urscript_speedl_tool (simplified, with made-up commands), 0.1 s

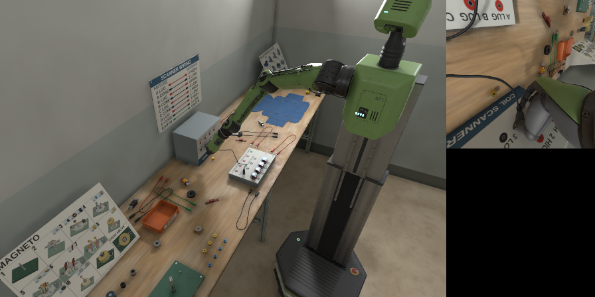R -94 960 1275, -50 56 66, -42 51 -75, 1, tips 19 35 107, 20 57 108, 7 45 62, -10 43 55. Base. Camera 1059, -1 61 79, 100 1 0

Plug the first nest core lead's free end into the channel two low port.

speedl(in_tool([-0.003, -0.007, 0.023, -0.07, 0.01, 0.07]), a=5)
rq_move(254)
set_thumb([0.000, 0.000, 0.000])
set_index([0.000, 0.000, 0.000])
set_middle([0.000, 0.000, 0.000])
set_ring([0.000, 0.000, 0.000])
set_base([0.000, 0.000, 0.00])
